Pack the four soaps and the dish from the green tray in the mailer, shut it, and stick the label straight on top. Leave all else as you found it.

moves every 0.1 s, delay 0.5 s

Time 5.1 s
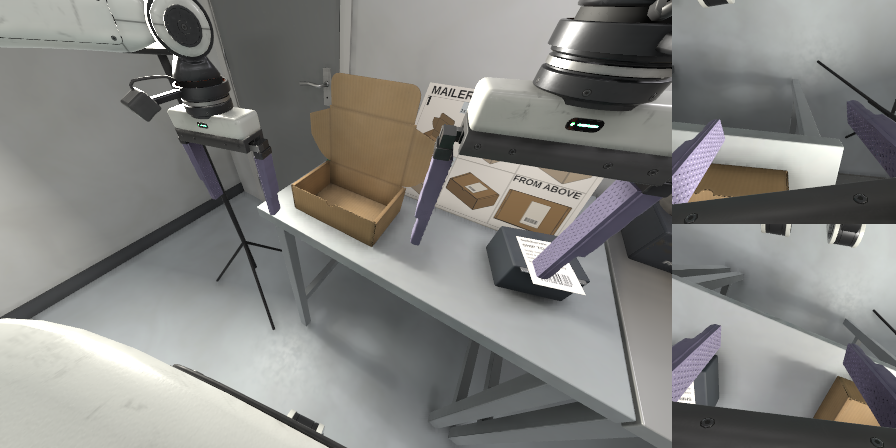C545 R540557287500600500406500535128e602503246 L452575332501600500406501535128e392501288 E521545

hold
E491500
E469500
E437500
E405500
E378500
E362500
E358500
E367500
E388500
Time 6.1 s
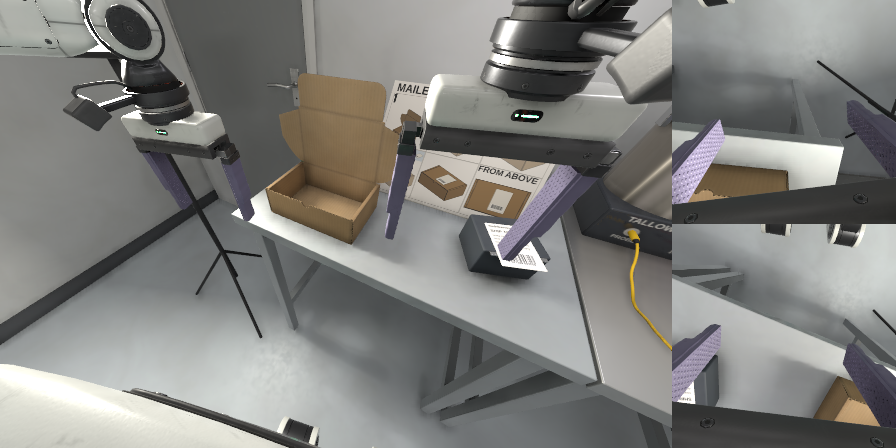C545 R525557295500600500401500514128e594503268 L429575319501600500401501513128e380501263 E508545

E419500
hold
hold
hold
hold
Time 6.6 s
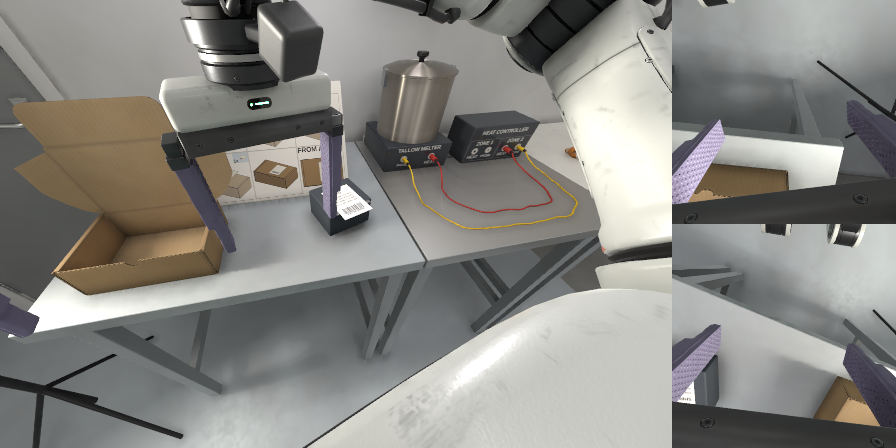C545 R471557295500600500417500444128e540503321 L383575250500600500417501444128e384501175 E466545

hold
hold
hold
E503501
E521502
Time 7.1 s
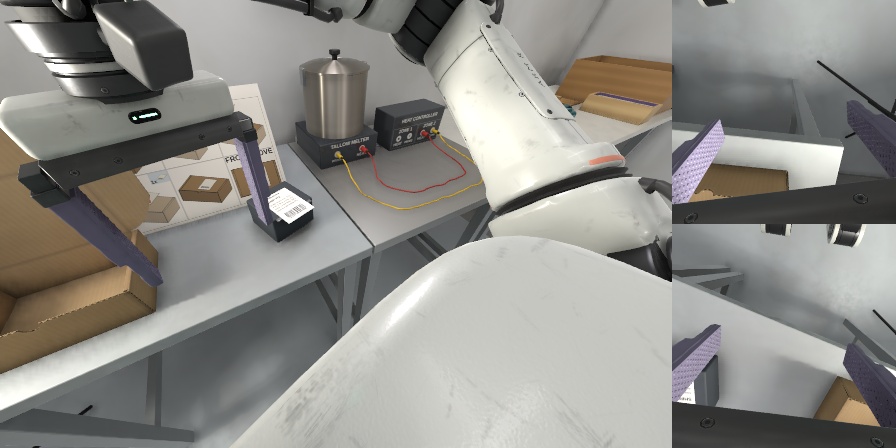C545 R460557290500600500427500432128e524503327 L381575231500600500427501431128e393501157 E457545

E552504
E586507
E614509
E629510
E629510
E613509
E583506
E548504
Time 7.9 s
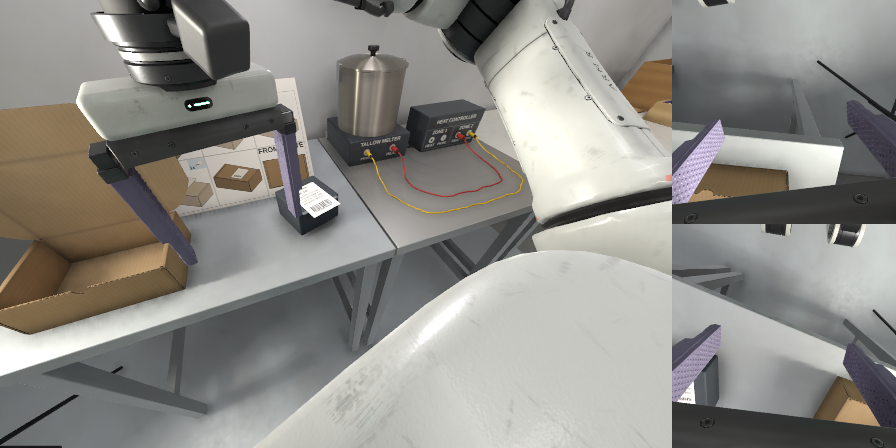C546 R477557297500600500412500452128e548503317 L386574260500600500413501451128e380500185 E471546

hold
hold
hold
hold
hold
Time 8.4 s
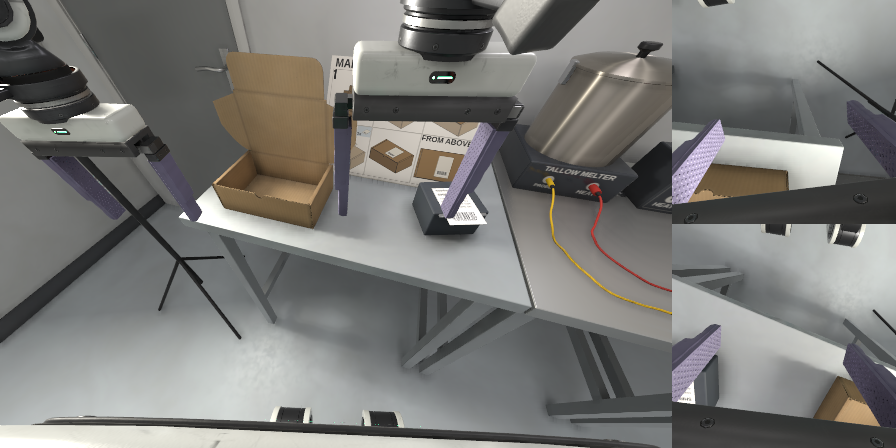C548 R521556297500600500400500507128e591501275 L423573316501600500400501507128e378499256 E504548

hold
R500499500 L500499500
R500495500e500495500 L500495500e500495500
R500487500e500487500 L500487500e500487500
R500480500e500480500 L500480500e500480500
R500475500e499477500 L500475500e500477500
R500473500e499476500 L500473500e501476499
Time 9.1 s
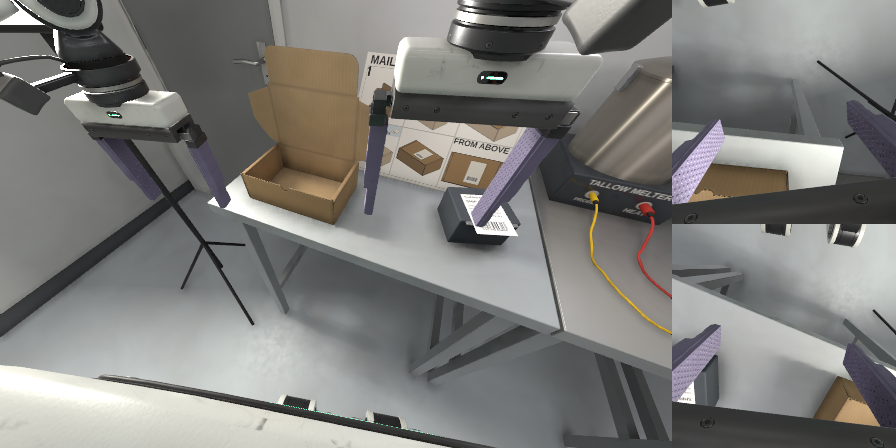C549 R526555295500600500401500515128e595501268 L431573321501600500401501514128e381499265 E509549

R500477500e500478500 L500477500e500478500
R500479500e500479500 L500479500e500479500
R500480500e500480500 L500480500e500479500
R500480500e500479500 L500480500e500479500
R500482500e500480500 L500481500e500480500
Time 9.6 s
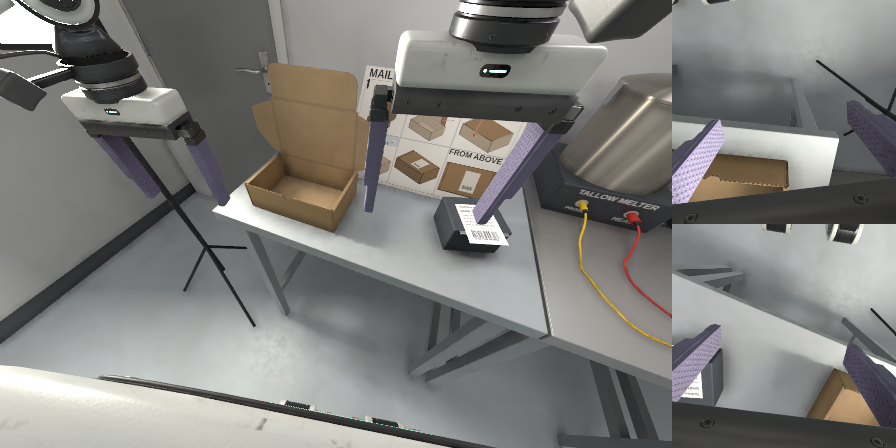C549 R526554295500600500401500515128e594501268 L431571321501600500401501514128e381498265 E509549

R500486500e501482501 L500486500e499482501
hold
hold
hold
hold
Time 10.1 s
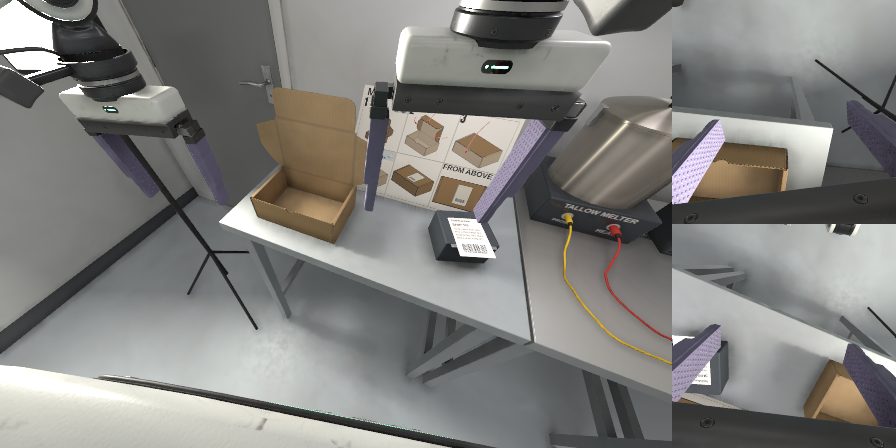C549 R526554295500600500401500515128e594501268 L431571321501600500401501514128e381498265 E509549

hold
hold
L499499501
L497498502
L494497503501499499500
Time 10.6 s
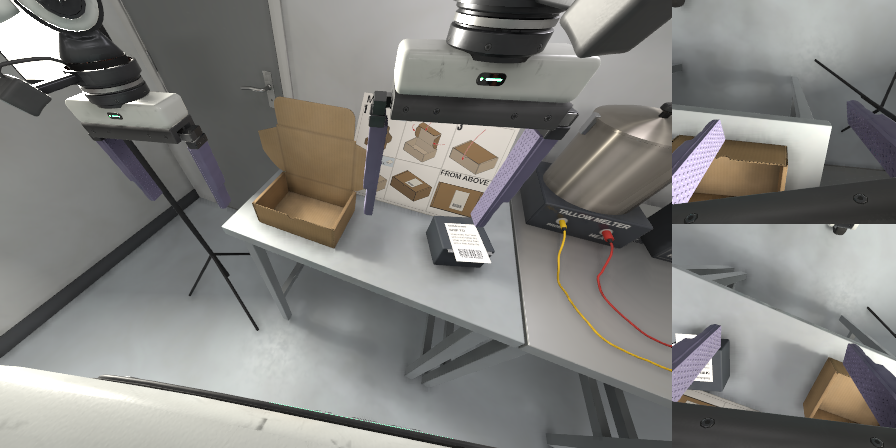C549 R526556295500600500401500515128e595501268 L431573321501600500401501514128e380499265 E509549

L490496504502497499500e495500492
L486494505502497499500e494500490
L483492506503497498500e492502488
L480492507503496498500e491503486
L477491507504495497500e491504486
L475491507504495497500e489506484
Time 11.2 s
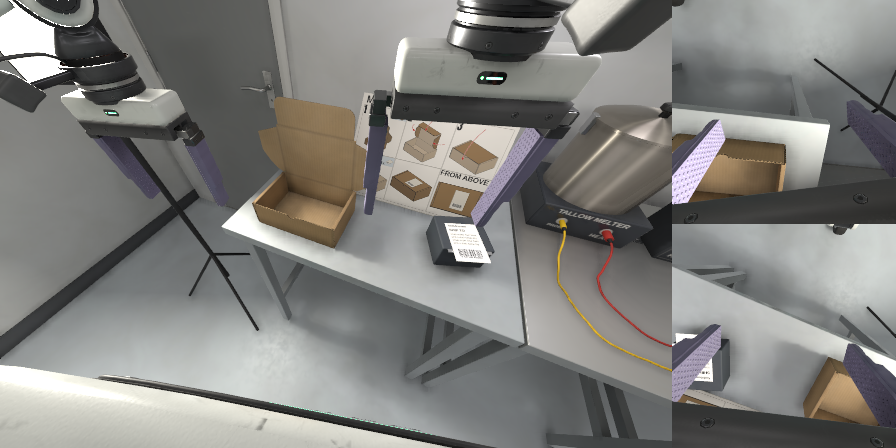C549 R526556295500600500401500515128e595501268 L429572322501600501401501514128e380500264 E509549

L473491507504495496500e488508484
L471492507504495495500e488511483
L469493506505495495500e488513482
L469495505505496495500e488515482
L470497505505496494500e488517484
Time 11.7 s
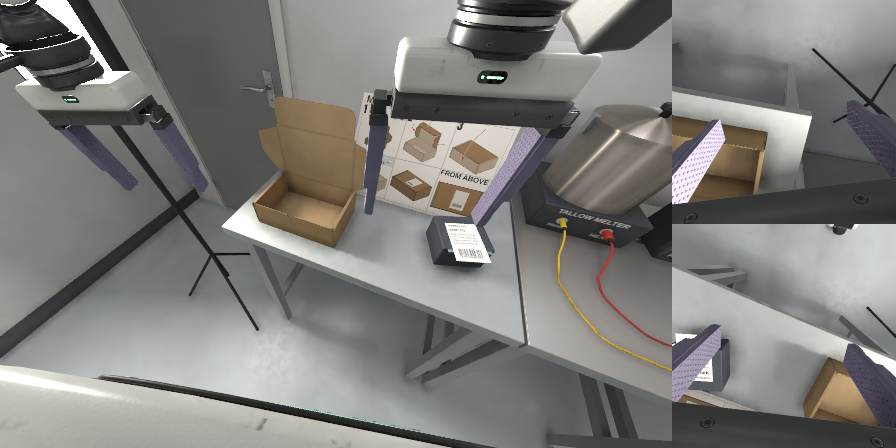C549 R526555295500600500401500515128e595501268 L418567326506600508400506506128e374502255 E509549

L471500505505496493500e488521485
L473503505504497493500e490522489
L477507505504499492500e491525491
L481509506504500492500e492527493
L485511507504500492500e494527497
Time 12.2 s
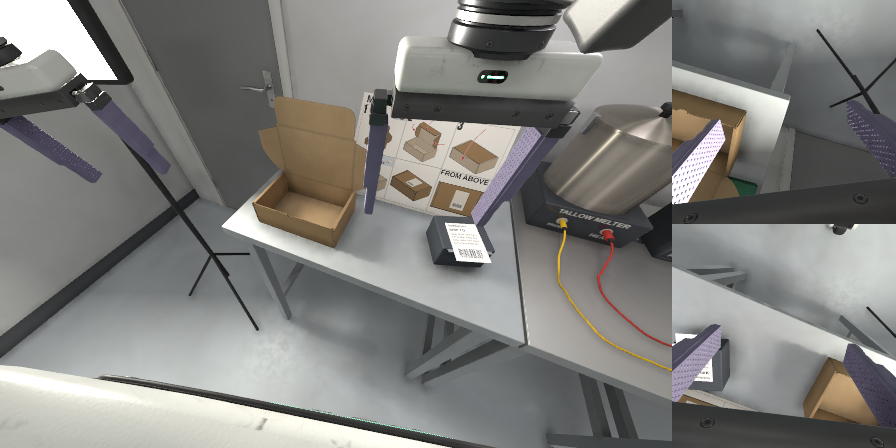C549 R526555295500600500401500515128e595501268 L401564329516597517401516498128e367510246 E509549

L490514509504502492500e496527502
L496515512504504492500e498528507
L502516514504505493500e500529510
L508515516505506493500e501530513
Re500498500 L513513519505507494500e504524518
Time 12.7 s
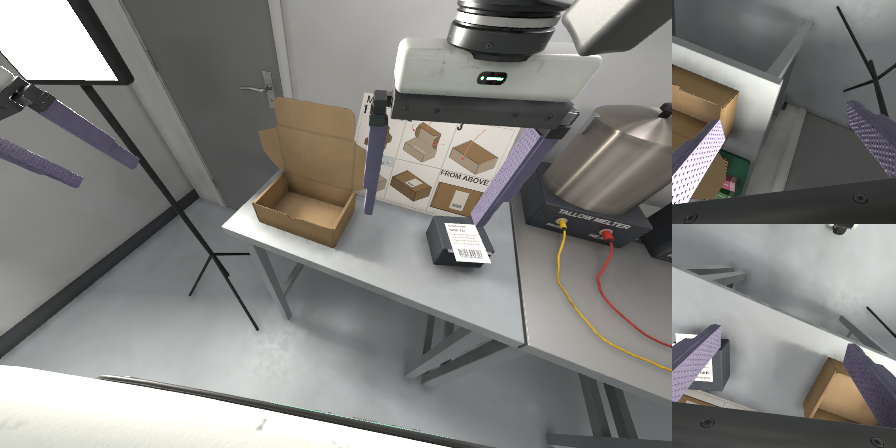C549 R526556295500600500401500515128e595502268 L389567332530592526405532497128e362525242 E509549

L518511522505509495500e506518523
L524508525506511496500e509517528
L528504526506512497500e511512530
L528501525506512499500e512506528
L529497524506512501500e513501528
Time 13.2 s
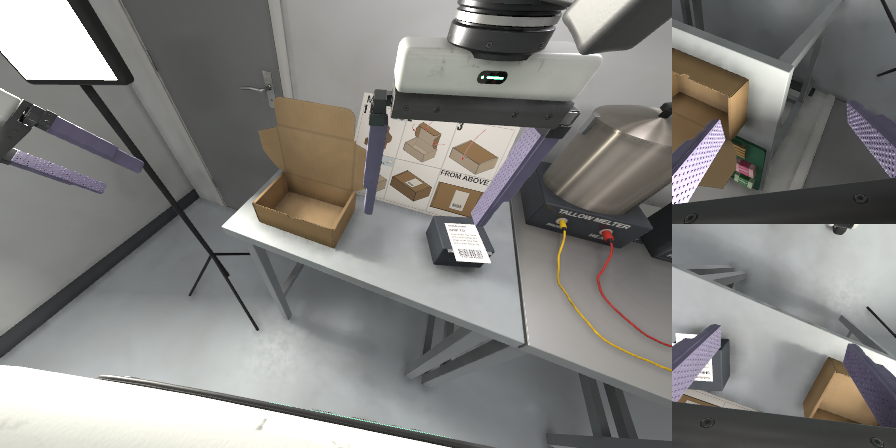C549 R526556295500600500401500515128e595502268 L389576339546583530412546509128e362541248 E509549

L530493523506512502500e514497527
L530489523507511503500e514494525
L528487522507511504500e515491524
L526485520507511505500e516488525
L524482519507511506500e516484522
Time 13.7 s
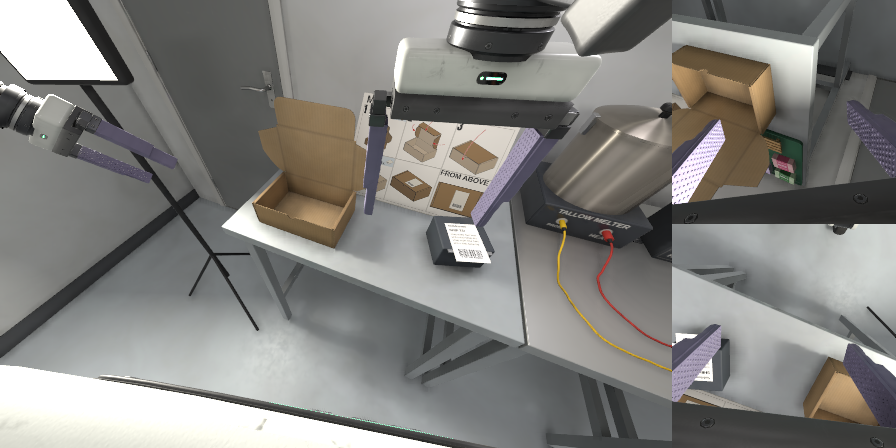C549 R526556295500600500401500515128e595501268 L403578353557578527419548533128e369546264 E509549

Re501500500 L522480517508510507500e515482519
L519479516508509507500e515480517
L516479514507508507500e514479514
L513478512507507507500e513479513
L511478511506506508500e513480509
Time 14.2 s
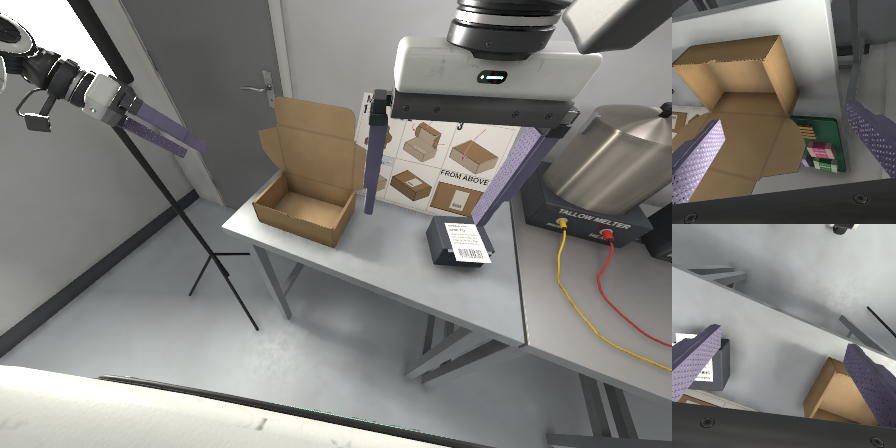C549 R526555295500600500401500515128e595501268 L419571364556579523425537556128e378540278 E509549

L509479509506505507500e511482507
L507480508505504506500e510484505
L505482507505504506500e509485504
L504484505504503506500e508486503
L503487504503502505500e507489502
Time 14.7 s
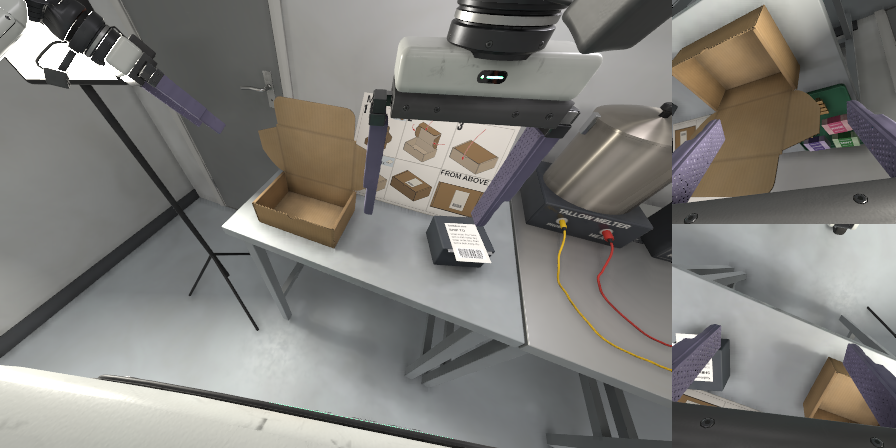C549 R526555295500600500401500515128e595501268 L428559372549583525432518571128e386528286 E509549

L502490503503502503500e504491501
L501493502502501502500
L500496501
L500499501
hold
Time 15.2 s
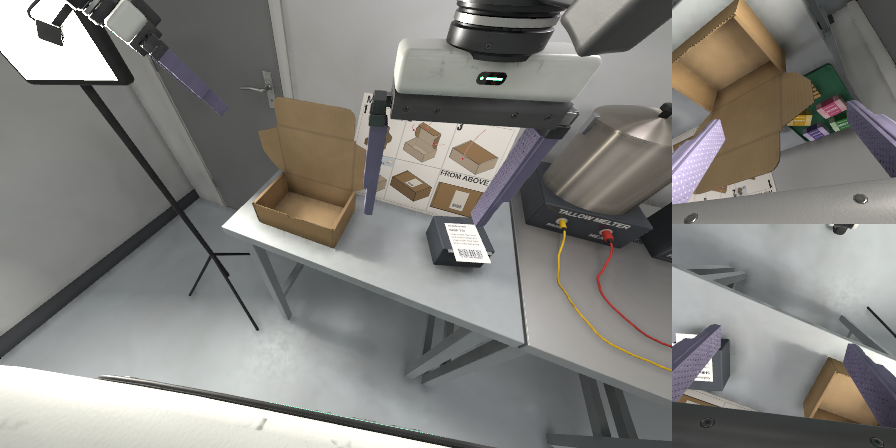C549 R526556295500600500401500515128e595501268 L431550376542586529436505577128e390522288 E509549

hold
hold
L506498491500500500464
L512497482
L516495475
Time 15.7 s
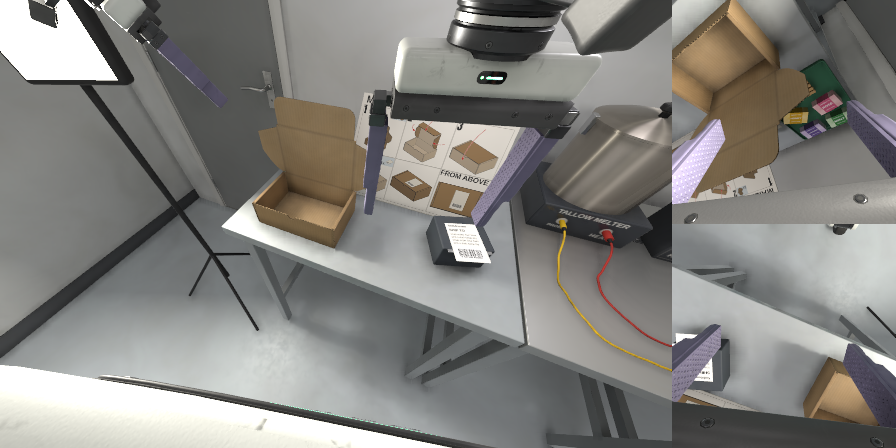C549 R526555295500600500401500515128e595501268 L432546377539587531437500578128e392519289 E509549

L519495471
L520495470500501500500
L520495471
L516495476
L511497483
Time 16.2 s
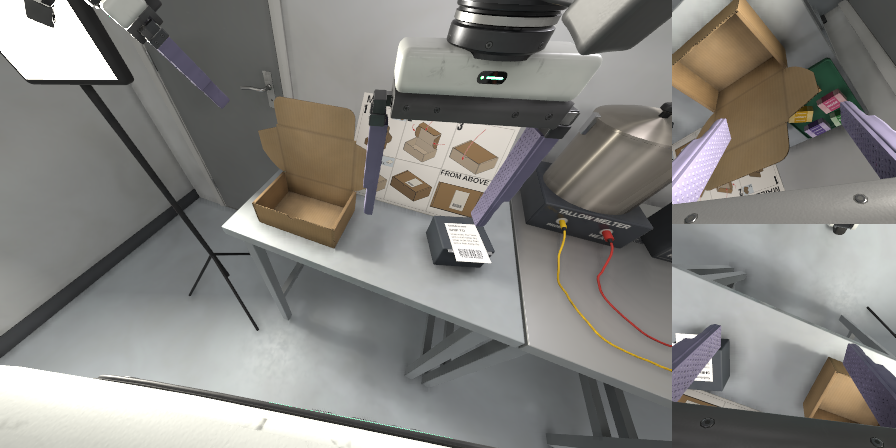C549 R526555295500600500401500515128e595501268 L436545370539587531437500578094e387520285 E509549

L506499492
L502500498
hold
L500500500
B500500501
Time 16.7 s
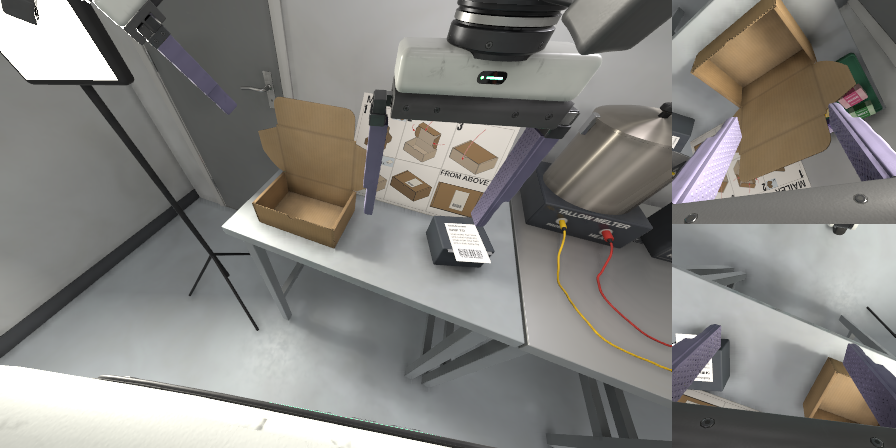C549 R526555295500600500401500515128e595501268 L445543356539587532437499578092e382520280 E509549

B500500508
B500500521
L498500500 B500500536
Le499497498 B500500549
R498500500 L498500499 B500500559
B500500566
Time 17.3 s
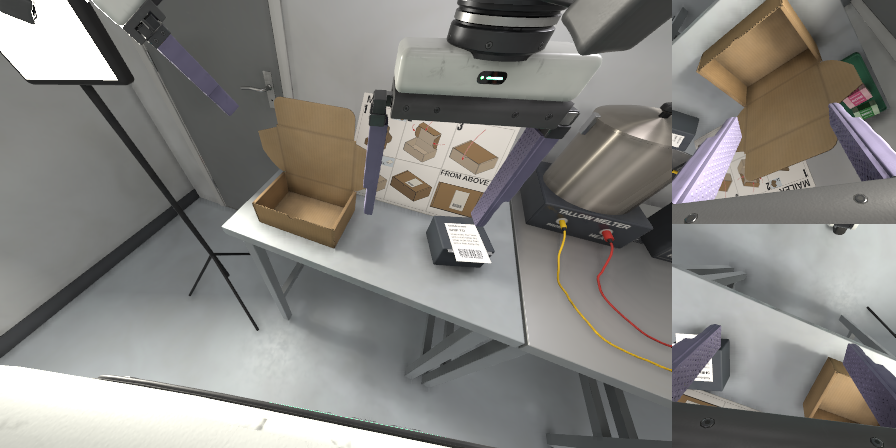C549 R526555295500600500401500515128e594501268 L446543356539587531438500578092e381520280 E509549

B500500570
L500500500500499500500 B500500571
B500500568
L500500500500500500500 B500500561
B500500552
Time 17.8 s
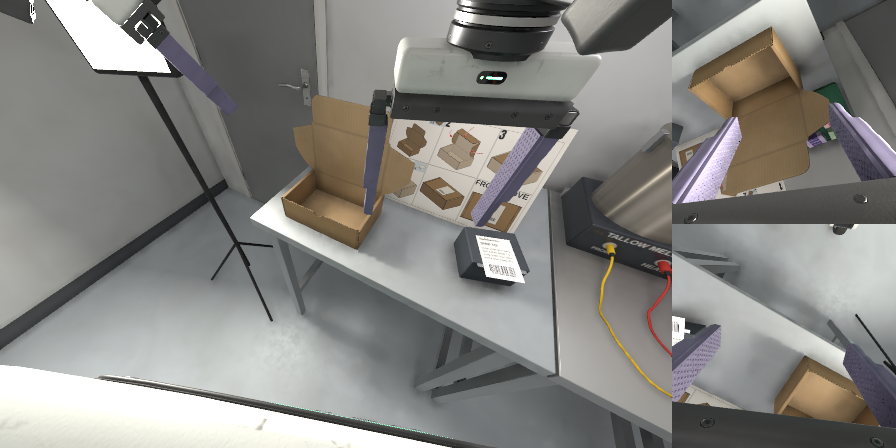C549 R526555295500600500401500515128e593501271 L445543356539587531438500578092e379520276 E509549

L501500500 B500500541
R501500500 B500500527
L502500500 B500500512
R502500500 B505500498
L502500501 B516500485
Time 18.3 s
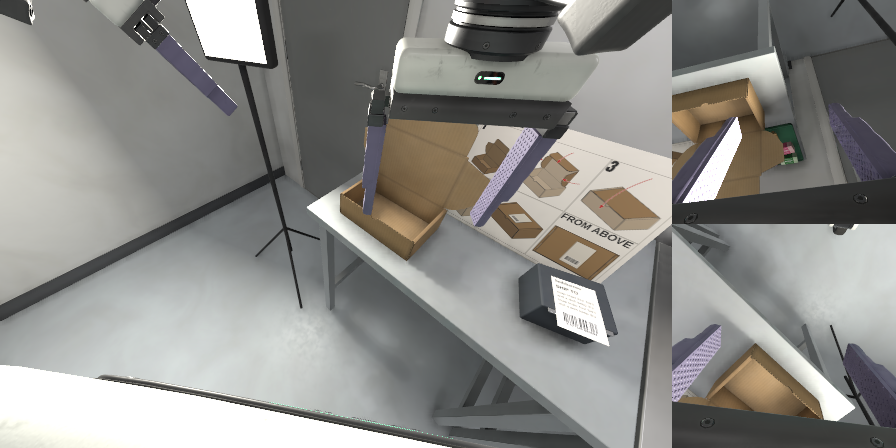C549 R526555295500600500401500515128e593501270 L445543356539586531437500578092e380520277 E509549

B530499473
R501501503 L502502504 B543499463
B552498456
L501501501500501500500 B558497450
R501500500 L501500500 B560497447
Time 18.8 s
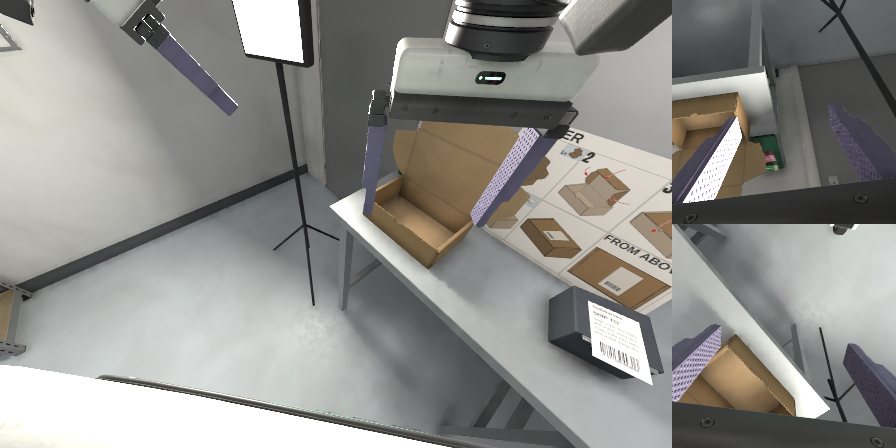C549 R526555295500600500401500515128e596501269 L446543356539586532437500578092e383520283 E509549

B560497447
B557497450
B550498456
R500500499 B540499464
B529499474
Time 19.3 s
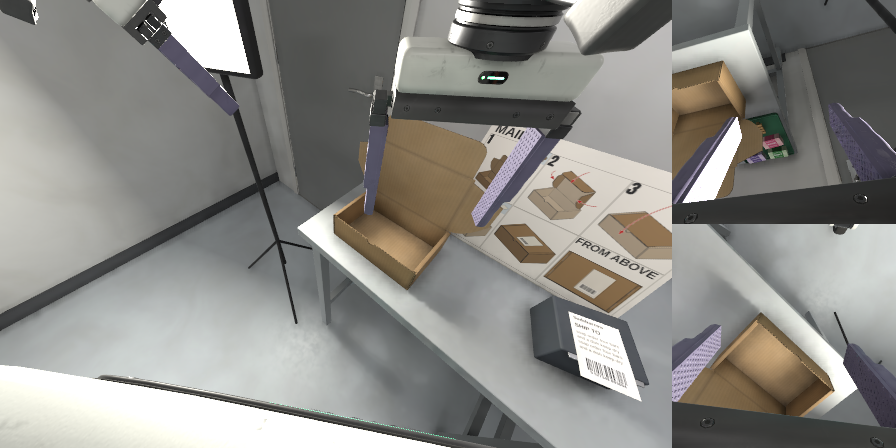C549 R526555295500600500401500515128e597501269 L446543356539586531438500578092e384520286 E509549

B516499486
R499499498 L498499498 B505500493
B499500489
B498500476
L502500501 B500500462
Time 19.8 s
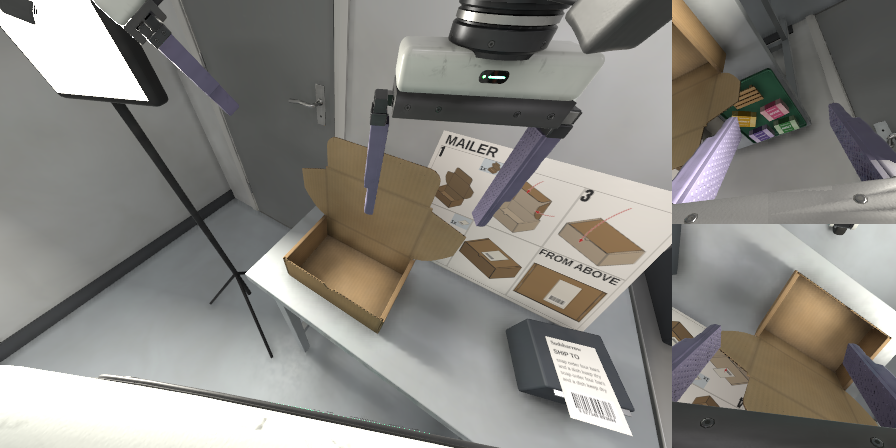C549 R526555295500600500401500515128e595501267 L446543356539587531438500579092e382520279 E509549

B501500450
L502500501 B501500440
R501500499 B500500433
B500501429
R501500500 L501500500 B500501427
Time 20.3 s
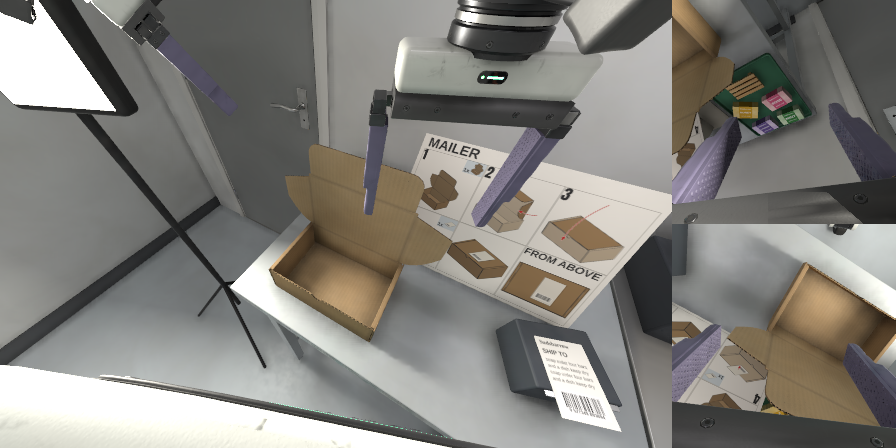C549 R526555295500600500401500515128e595501268 L446543356540586531438500578092e382520280 E509549

B500500428
B500500432
B500500439
B500500448
B500500459
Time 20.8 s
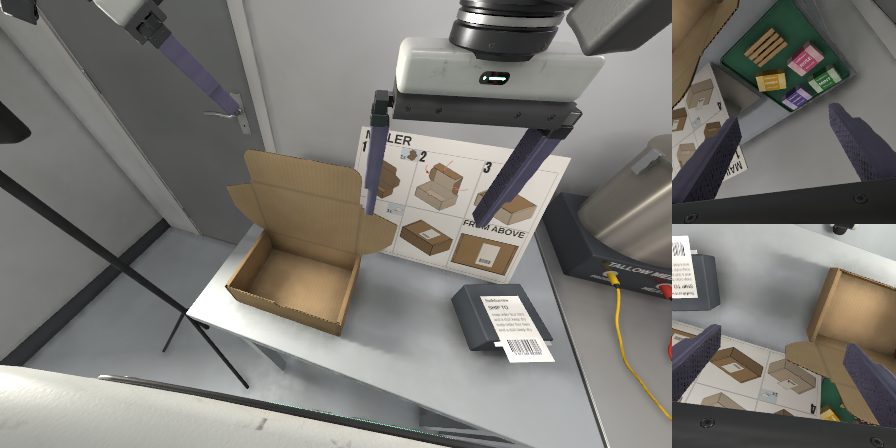C549 R526555295500600500401500515128e595501268 L446543356539586531438500579092e382520280 E509549

R499500500 L498500500 B500500471
B500500484
R498500500 L498500499
hold
hold
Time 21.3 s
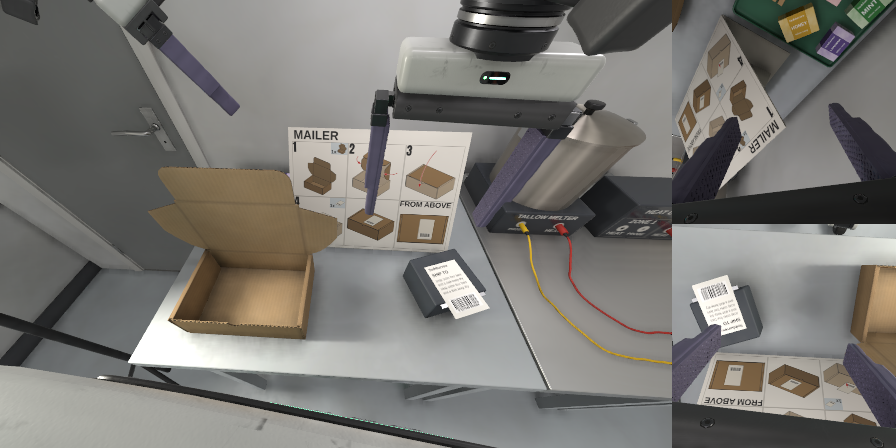C549 R526555295500600500401500515128e596501266 L446543356539587531438500578092e383520282 E509549

hold
hold
R489509500501499500460
R477519500503498500460
R468527499504497500460
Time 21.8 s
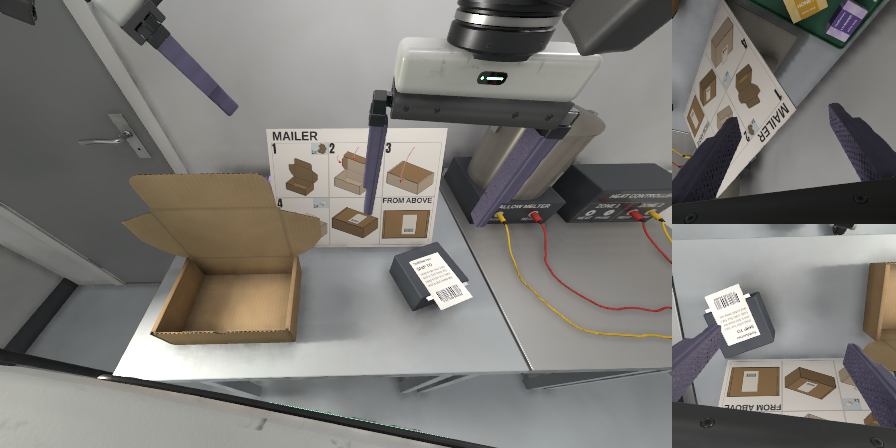C549 R526555295500600500401500515128e595501268 L446543356539586531438500578092e382520280 E509549

R464532499504496500460
R462534499505496500460
R461534500505496500460e467504515
R460533500505496500479
R460533499505496500500
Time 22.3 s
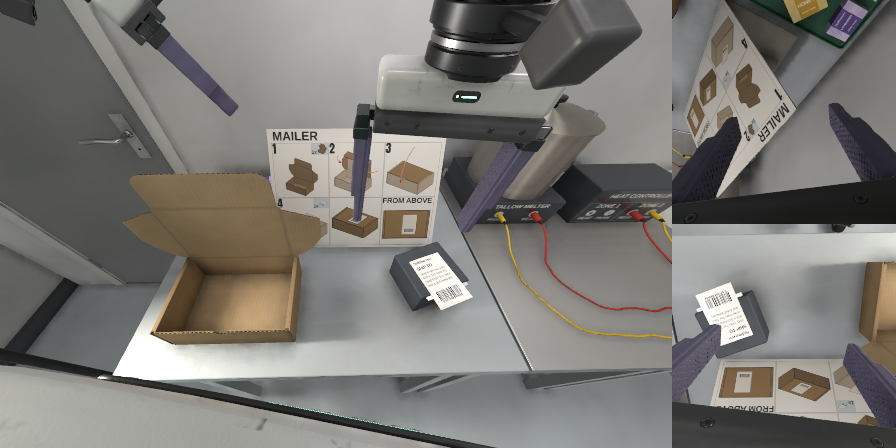C549 R519561295500600503401500513111e589503272 L446543356539586531438500578092e382520280 E509549

R461533499505496501500
R462533500505496501500
R463533500505495501500
R465533501505496501500
R475532503504498500500
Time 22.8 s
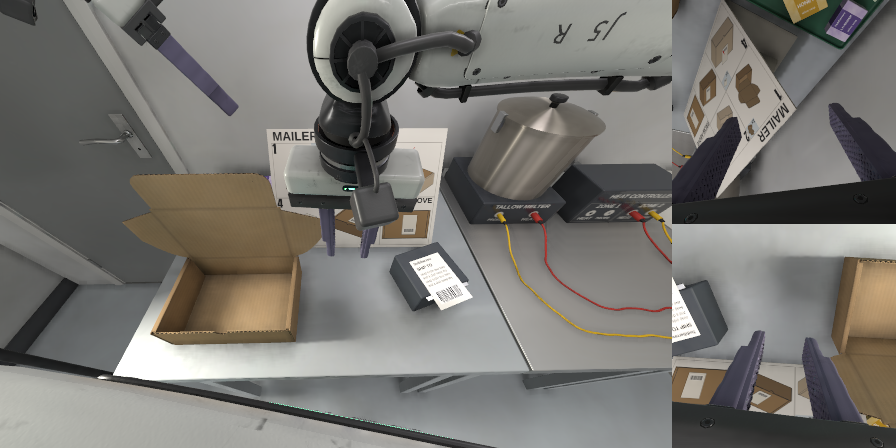C549 R498580295501599511400500505040e570506281 L446543356539586531438500578092e382520280 E509549

R486531505502499500500
R494531506
R499529506
R500523505
R500516504
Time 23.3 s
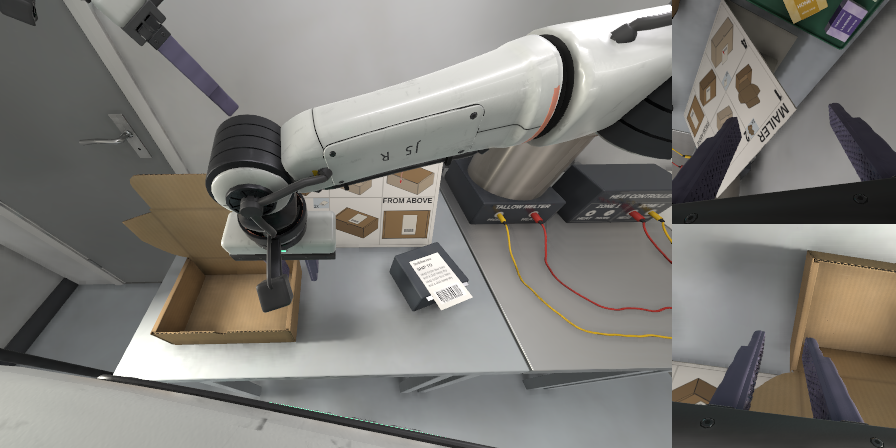C549 R478598294500598520400500498040e550514285 L446543356539586531438500578092e382520280 E509549

R500508502
hold
R500500500
hold
R500500500500500500468
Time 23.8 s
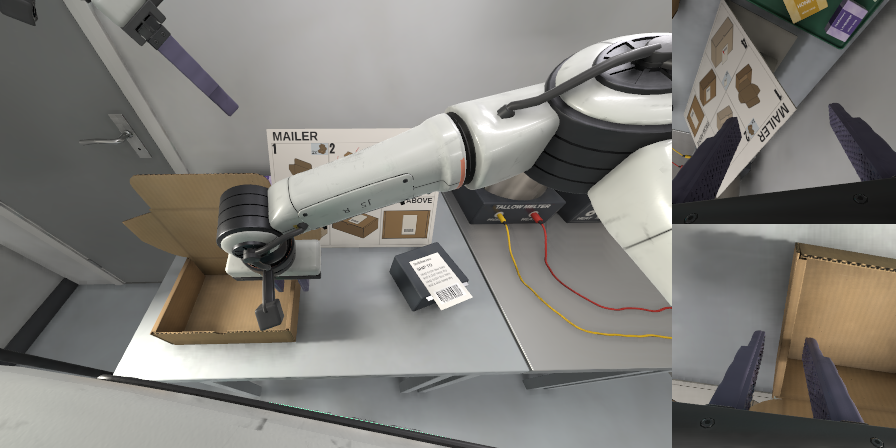C549 R476613297500598521400500497040e546522286 L446543356539586531438500578092e382520280 E509549

hold
hold
hold
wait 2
R502500500 L498501500500499500500
R510500500 L492508502500495500500
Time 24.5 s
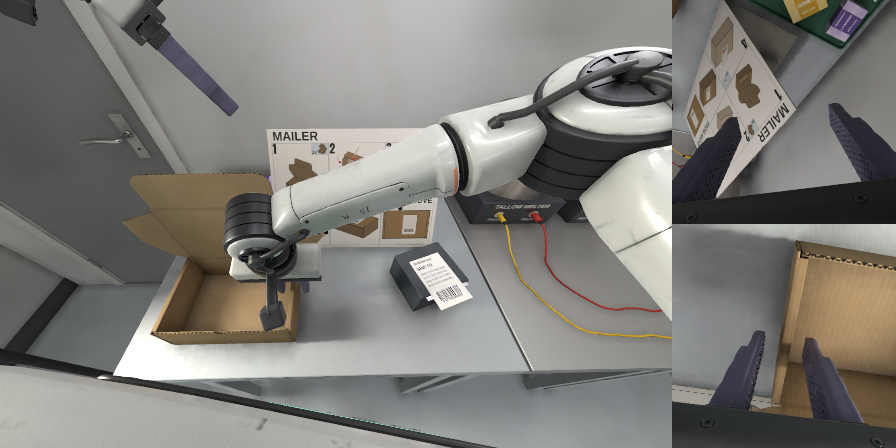C549 R476615298500598521400500497027e546523286 L446543356539586531438500578092e382520280 E509549

R520500501 L485517503499491500500
R528500501 L478525504499487501500
R533500501e530491499 L474529506499485501500
R536500501 L471532506499484500500
R536500501 L471532505499483500500
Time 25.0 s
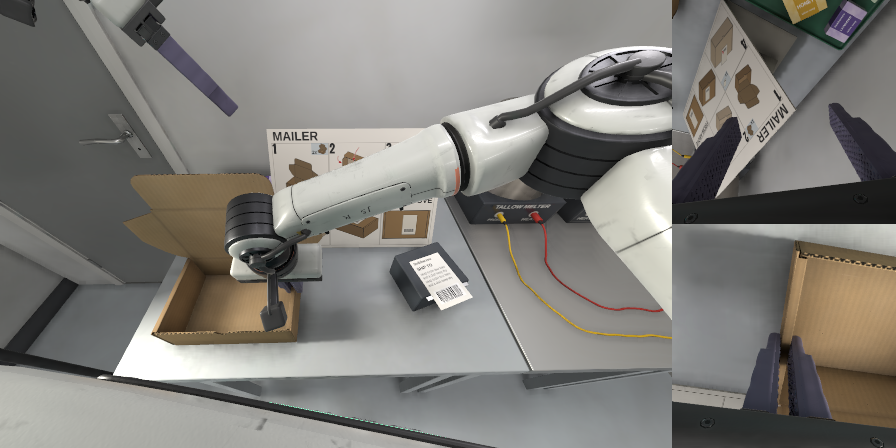C549 R476615298499598521400500497009e547522286 L445543356539586532437500577092e381520279 E509549

R536500500 L471531505499483501500
R535500501 L472531505499484501500
R535500501 L472531505499484500500
R534500501 L473533506499483500500
R527500500 L477535506499483501500
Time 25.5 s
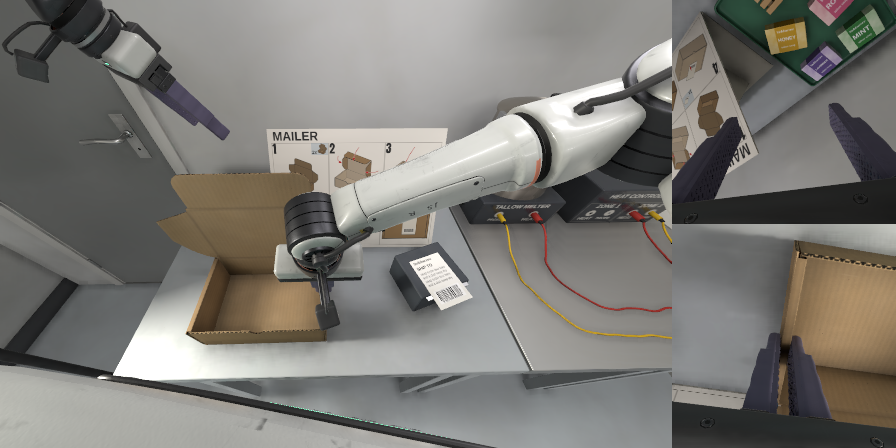C549 R495614298499598521400500497009e565519286 L430560359527587540416501555092e374527272 E509549

R519500500 L482538506499484501500e499506499
R510500500 L488543507499484500500e501504502
R503500500500500500500 L492546508499484500500
L495547508499485501500
L496546507499485501500
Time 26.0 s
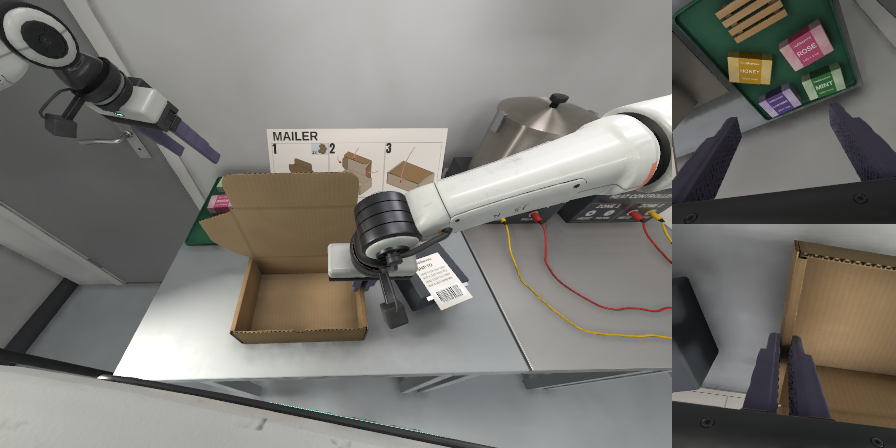C549 R513614298499598521400500497009e582517281 L415578362513589545403501526092e370533267 E509549

L498536506499488500500
L498525504500492500500
L499513501500496500500
hold
hold
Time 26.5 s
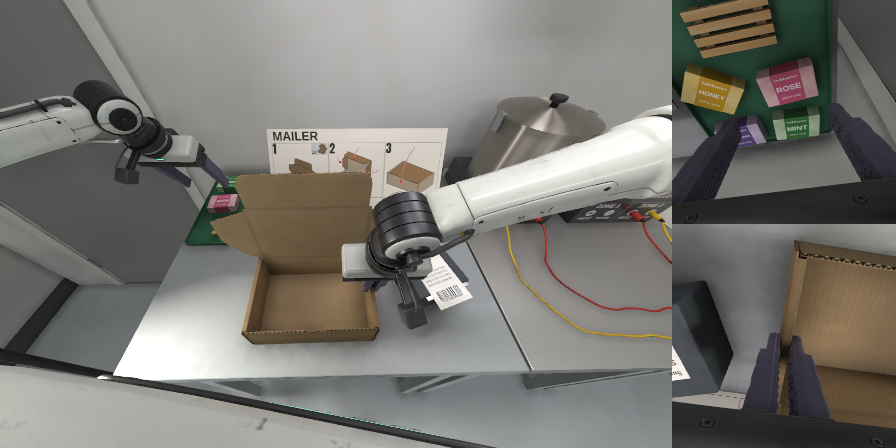C549 R516614298499598521400500497009e585517280 L411604366498590544400500496092e373537272 E509549

hold
hold
R500500500500500500531
hold
hold
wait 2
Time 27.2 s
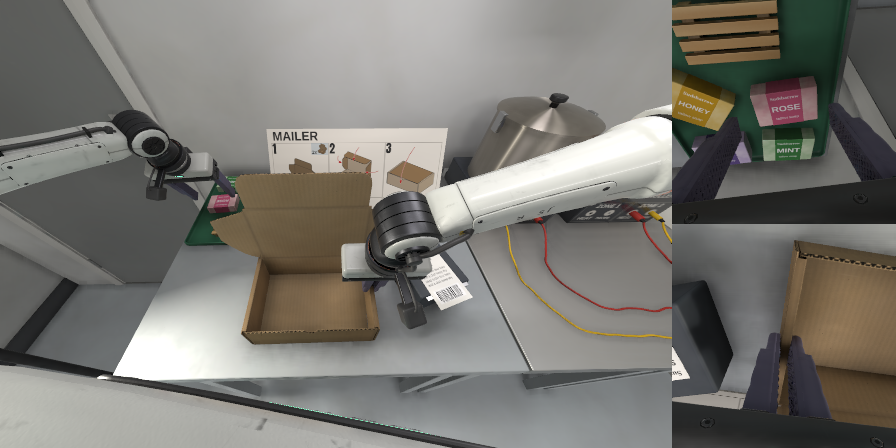C549 R516614298499598521400500497009e585517280 L410610367495590543401500488092e375539274 E509549

hold
R500492501 L500504502
R500479501 L499512505
R502468499499502500500 L499518507
R507464498499505500500e509478487 L499522508
R513466497499509500500e512479485 L500522509e508505510
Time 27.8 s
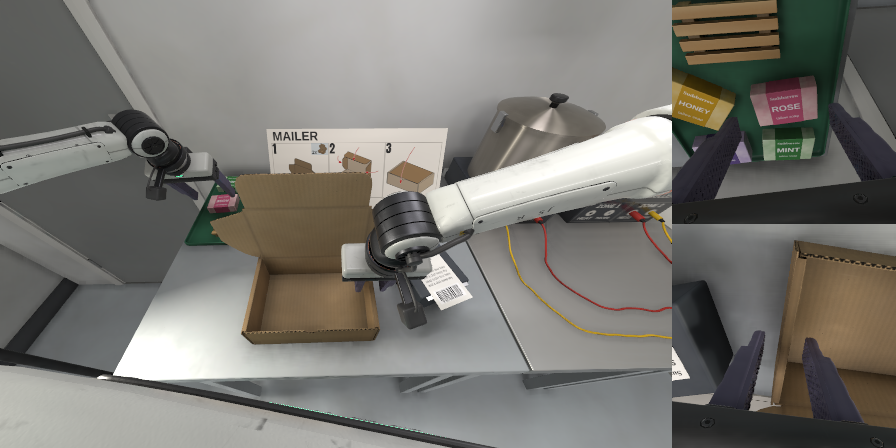C549 R516614298499598521400500497040e585517280 L410610367495590543401500488092e374539274 E509549

R519472496498514500500e516484485 L499520509
R523477496497517500500 L499515509
R524479495497518500500 L499513506
R523479494497518500500 L500508503
R523478495498518500500
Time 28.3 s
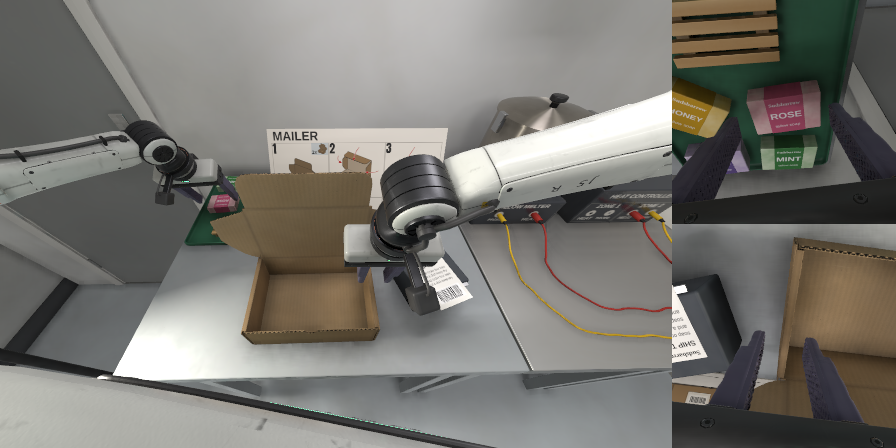C549 R518600298500598521400499502040e589508275 L410619370495590543401501488092e378541278 E509549

R520481496498516500500
R515486497498511500500
R509492498499507500500
R504497499
hold
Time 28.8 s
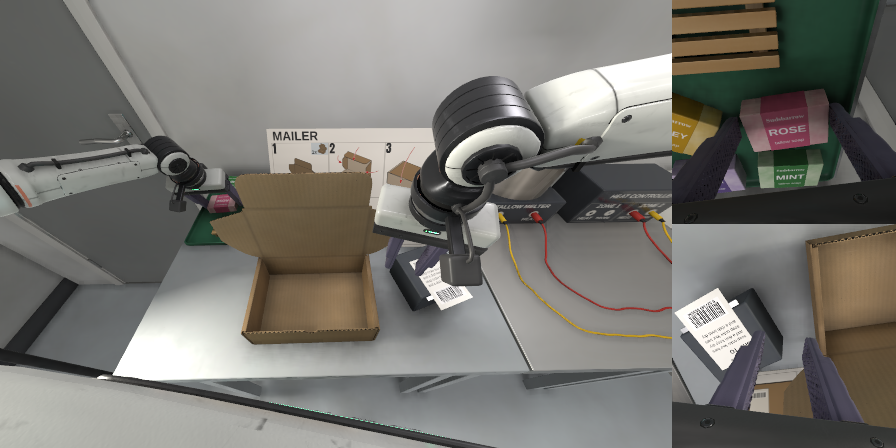C549 R530587295505599515406499534040e599502266 L410626374495590543401500488092e380543280 E509549

hold
hold
hold
L500500500500499501484
hold
